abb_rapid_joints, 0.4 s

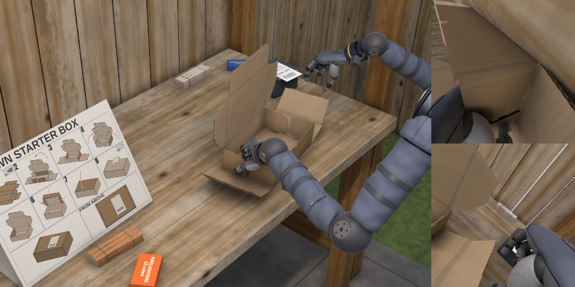R joints 20 26 -21 114 19 -69 23, 575 -169 124, 26 12 -96, 95 16 28, 30, tips 15 16 124, 15 77 126, 6 44 74, -10 40 66, -22 39 60. L joints 14 35 -23 100 44 -47 -80, 588 231 23, 73 23 -64, -14 97 18, 0, tips 17 -35 107, 20 -49 107, 6 -46 63, -10 -43 56, -22 -42 51. Torso joints 732. Base. Camera -267 1485 1180, 49 -65 -58, -80 -60 1
T_ROB_R: MoveAbsJ [20.1,25.8,-20.7,114.1,19.4,-69.4,22.7], vmax, fine, tool0;
T_ROB_R: g_MoveTo 29.9;
T_ROB_R: Set_thumb [14.9,15.8,124.3];
T_ROB_R: Set_index [15.1,77.3,125.7];
T_ROB_R: Set_middle [6.4,44.1,74.2];
T_ROB_R: Set_ring [-9.9,39.9,66.0];
T_ROB_R: Set_little [-21.7,39.4,60.1];
T_ROB_L: MoveAbsJ [14.4,34.7,-23.3,99.6,44.3,-47.1,-80.3], vmax, fine, tool0;
T_ROB_L: g_MoveTo 0.0;
T_ROB_L: Set_thumb [16.9,-35.2,106.7];
T_ROB_L: Set_index [19.6,-49.4,106.7];
T_ROB_L: Set_middle [6.5,-45.8,63.1];
T_ROB_L: Set_ring [-10.0,-43.2,56.2];
T_ROB_L: Set_little [-21.7,-41.7,50.5];
Set_torso [732.3];
Set_base [0.0,0.0,0.0];

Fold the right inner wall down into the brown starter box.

T_ROB_R: MoveAbsJ [17.4,25.0,-19.0,112.2,19.2,-65.8,22.3], vmax, fine, tool0;
T_ROB_R: g_MoveTo 30.4;
T_ROB_R: Set_thumb [14.8,15.3,124.6];
T_ROB_R: Set_index [15.1,77.5,125.7];
T_ROB_R: Set_middle [6.4,44.1,74.3];
T_ROB_R: Set_ring [-9.9,39.9,66.2];
T_ROB_R: Set_little [-21.5,39.4,60.1];
T_ROB_L: MoveAbsJ [13.8,34.5,-23.4,99.0,43.9,-45.7,-81.0], vmax, fine, tool0;
T_ROB_L: g_MoveTo 0.3;
T_ROB_L: Set_thumb [23.2,-57.1,89.8];
T_ROB_L: Set_index [22.6,-36.4,99.5];
T_ROB_L: Set_middle [6.4,-45.3,63.0];
T_ROB_L: Set_ring [-10.1,-42.8,56.0];
T_ROB_L: Set_little [-21.4,-41.8,50.5];
